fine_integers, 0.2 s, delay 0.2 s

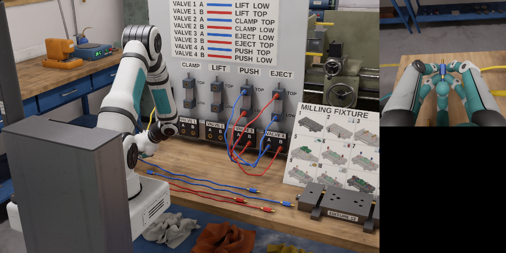R 544 306 46, 1 76 -65, 56 -55 -62, 21, tips 0 -24 147, 23 -7 147, 7 8 145, 12 -17 93, -9 -4 145. Base. Camera -719 -664 799, 81 45 -38, 47 -88 -3
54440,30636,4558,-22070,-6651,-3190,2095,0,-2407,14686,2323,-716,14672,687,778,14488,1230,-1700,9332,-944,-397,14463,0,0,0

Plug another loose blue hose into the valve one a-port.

54138,23347,6187,-23927,-3672,-3316,605,0,-2445,14636,2336,-677,14663,-200,110,13822,1204,-1674,9395,49,177,13800,0,-1,2
